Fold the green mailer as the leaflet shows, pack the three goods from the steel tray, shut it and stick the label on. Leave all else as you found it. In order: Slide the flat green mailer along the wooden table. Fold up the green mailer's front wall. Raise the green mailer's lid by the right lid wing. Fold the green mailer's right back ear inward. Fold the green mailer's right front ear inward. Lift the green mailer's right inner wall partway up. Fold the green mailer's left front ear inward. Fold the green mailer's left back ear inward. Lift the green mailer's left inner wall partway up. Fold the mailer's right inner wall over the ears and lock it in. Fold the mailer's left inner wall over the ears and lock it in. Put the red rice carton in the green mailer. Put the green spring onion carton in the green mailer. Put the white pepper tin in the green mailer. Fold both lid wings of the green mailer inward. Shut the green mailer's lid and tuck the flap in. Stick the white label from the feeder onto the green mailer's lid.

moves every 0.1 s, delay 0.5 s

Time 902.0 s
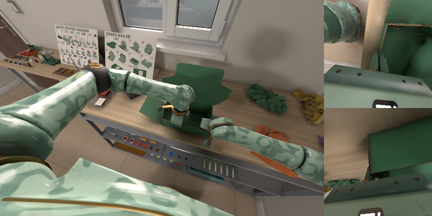C551 R561631329518579559404500529014e610576254 L516627321501600504529496596003e446555324 E517552

hold
hold
hold
hold
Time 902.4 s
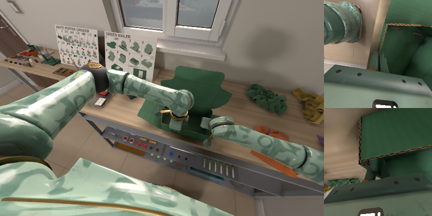C551 R562631329518579559404500529014e610576254 L515627317501600504529496596003e446555324 E517552

hold
R500501499500500500509
R500506499
R500511499
R500513499 L500500499
R500511500499501500500
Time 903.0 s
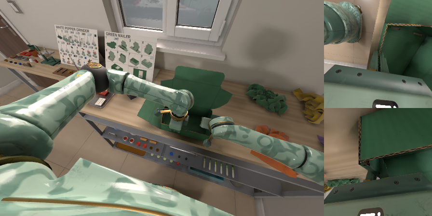C551 R561631329518579559404500529009e610576254 L515627317501600504529496596003e446555324 E517552

R501510500
R501511500500501500509
R501511500
hold
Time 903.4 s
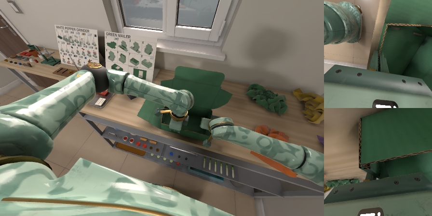C551 R561632329517579559404500528010e610577254 L516627317501600504529496596003e446555324 E517552

hold
R501510501
hold
R501511501
